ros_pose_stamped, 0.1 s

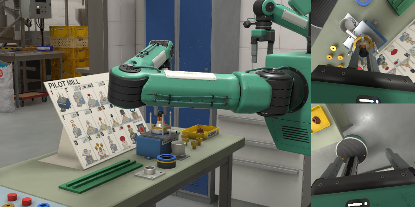R 417 -284 304, 0 0 -100, 0 -100 0, 110. L 481 262 149, 0 0 -100, 75 66 0, 20. Camera -549 1366 440, 68 -71 -17, -72 -69 0
right_pose: {position: {x: 0.4175, y: -0.2840, z: 0.3038}, orientation: {x: 1.000, y: 0.000, z: -0.001, w: 0.000}}
right_gripper: {position: 0.1100}
left_pose: {position: {x: 0.4807, y: 0.2618, z: 0.1493}, orientation: {x: -0.412, y: -0.911, z: 0.000, w: 0.001}}
left_gripper: {position: 0.0195}

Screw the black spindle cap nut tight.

right_pose: {position: {x: 0.4173, y: -0.2840, z: 0.3038}, orientation: {x: 1.000, y: 0.000, z: 0.000, w: 0.000}}
left_pose: {position: {x: 0.4805, y: 0.2620, z: 0.1496}, orientation: {x: -0.314, y: -0.949, z: 0.000, w: 0.001}}
left_gripper: {position: 0.0325}
